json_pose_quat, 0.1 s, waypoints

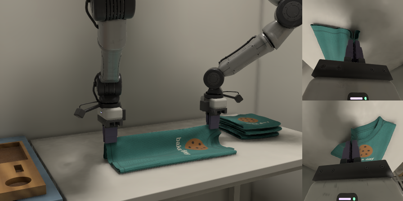R 32 -202 74, 0 0 -100, -100 1 0, 4. L 29 191 74, 0 0 -100, 100 -1 0, 4. Base. Camera -975 529 385, 89 -43 -18, -43 -90 0
{"right": {"position": [0.032, -0.202, 0.074], "rotation": [0.001, 0.704, -0.710, 0.001], "gripper": 0.004}, "left": {"position": [0.029, 0.191, 0.074], "rotation": [0.001, -0.712, -0.702, 0.000], "gripper": 0.004}, "base": [0.000, 0.000, 0.000]}

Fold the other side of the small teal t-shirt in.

{"right": {"position": [0.002, -0.202, 0.106], "rotation": [-0.002, 0.704, -0.711, 0.002]}, "left": {"position": [-0.002, 0.192, 0.106], "rotation": [-0.001, -0.712, -0.702, -0.004]}, "base": [0.000, 0.000, 0.001]}
